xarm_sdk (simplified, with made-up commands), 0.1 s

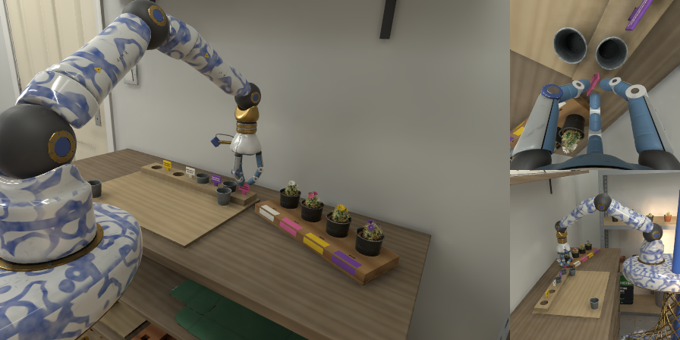R 611 -18 75, 0 -1 -100, 100 -2 0, 18, tips 0 -17 147, 15 8 147, -15 9 146. Base. Camera -167 -523 435, 81 49 -33, 53 -84 5
arm.set_servo_cartesian([610.6, -18.5, 74.8, 179.9, 0.5, 89.1])
arm.set_gripper_position(107)
arm.move_thumb(0.0, -16.9, 146.7)
arm.move_index(14.8, 8.5, 146.7)
arm.move_middle(-14.5, 8.5, 146.3)
base.move(0.0, 0.0, 0.0)

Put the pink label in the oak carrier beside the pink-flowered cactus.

arm.set_servo_cartesian([610.7, -19.0, 65.6, 179.9, 0.5, 89.1])
arm.set_gripper_position(108)
arm.move_thumb(0.0, -16.9, 146.1)
arm.move_index(15.2, 8.1, 146.5)
arm.move_middle(-14.7, 8.8, 146.5)
base.move(0.0, 0.1, 0.0)
